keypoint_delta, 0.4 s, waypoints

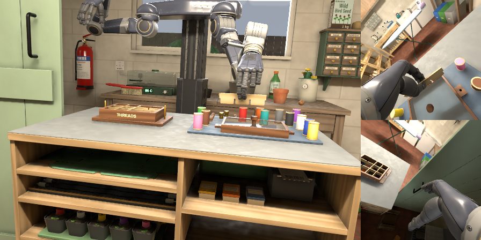R -400 -165 1413, 0 100 0, -36 0 -93, 96, tips 15 -12 123, 21 106 124, 4 106 125, -13 107 122, -28 104 102. L 202 86 944, -1 100 -1, 31 1 95, 0, tips 16 -40 123, 22 -53 125, 7 -52 125, -10 -41 57, -22 -41 52. Base. Camera 1115, 1 18 98, 100 -5 0

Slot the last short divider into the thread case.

R500500500500500499500500499t500500500 L438501531505500499489499497t505467481i497519491m498517489r499499499l500499499 B500500500
